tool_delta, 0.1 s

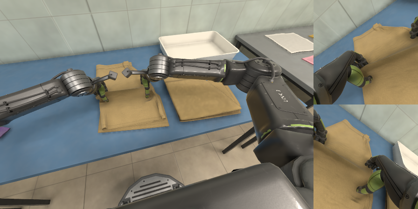R -56 434 436, -12 99 0, -25 -3 97, 77, tips 15 1 125, 21 93 125, 4 93 125, -12 93 122, -27 91 108. L -239 441 396, 9 99 9, 34 5 -94, 37, tips 15 -21 124, 21 -73 125, 4 -73 125, -13 -68 122, -28 -69 109. Base. Head -14 52. Camera 1240, 0 79 61, 100 0 0

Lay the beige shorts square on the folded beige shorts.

R499500508500500500499t500500500i500499500m500500500r500500500l499503499 L499500502500500500500t499501500i500500500m500501500r500500500l500499500 B500500500
